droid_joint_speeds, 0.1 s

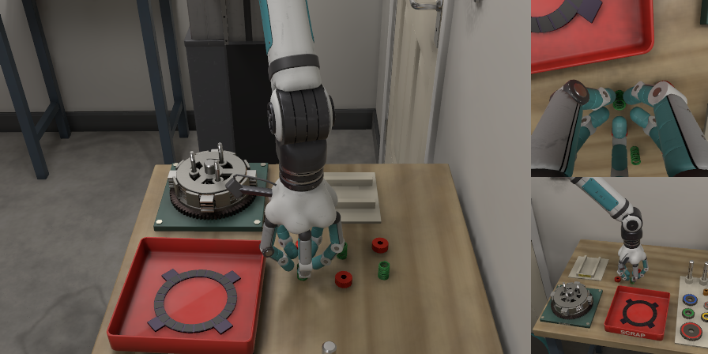R joints -14 62 76 0 42 -100, 672 151 889, 0 -1 -100, -41 91 0, 26, tips 0 -21 146, 20 -6 145, 12 17 145, -12 16 145, -20 -6 145. Torso joints 816. Base. Camera 1372 173 1562, -80 -8 -59, -7 100 -5

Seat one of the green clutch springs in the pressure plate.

[0.00, 0.07, -0.02, 0.00, -0.04, 0.00, 0.86, 0.000, 0.037, -0.020, -0.053, 0.018, -0.029, -0.028, -0.032, -0.025, 0.037, -0.043, -0.028, 0.054, 0.006, -0.025, 0.000, 0.000, 0.000, 0.00]
